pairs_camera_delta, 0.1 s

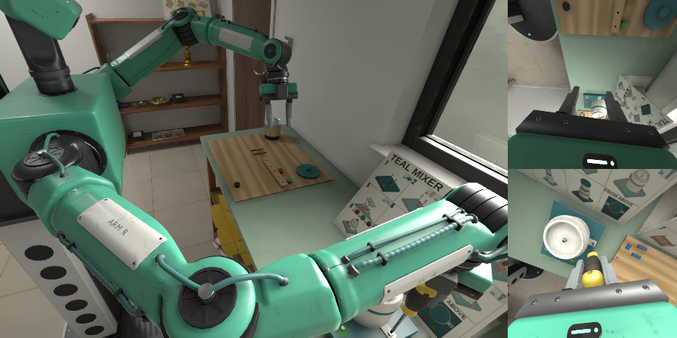R 309 232 472, 0 80 60, 83 34 -45, 32. L 81 -143 800, 6 97 24, 98 -11 18, 50. Base. Camera 647, 3 -82 -57

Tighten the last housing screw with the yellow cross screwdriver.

R: position x=+0 y=+0 z=+0 rotation rx=+0.5 ry=-20.8 rz=-14.4 grip=-32 | L: position x=-1 y=+1 z=+1 | base forward=+0 left=+0 turn_left=+0.0
